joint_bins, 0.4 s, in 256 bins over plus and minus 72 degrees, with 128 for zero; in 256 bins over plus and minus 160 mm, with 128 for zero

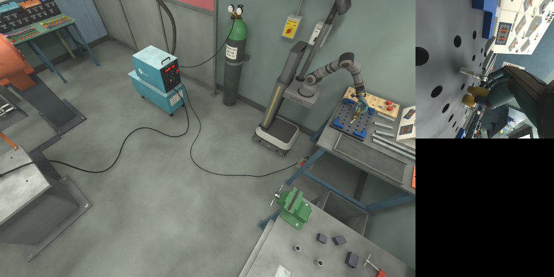R joints 19 25 39 120 -97 66 67, 491 -44 248, -2 -81 -59, 100 -3 0, 18, tips 13 24 104, 18 55 105, 4 55 105. Torso joints 491. Base. Camera 150 -1578 1325, -36 43 -83, 78 62 -2

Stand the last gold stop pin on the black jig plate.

130 127 128 129 128 124 130 11 128 128 128 128 128 128 128 128 128 128 128 128 128
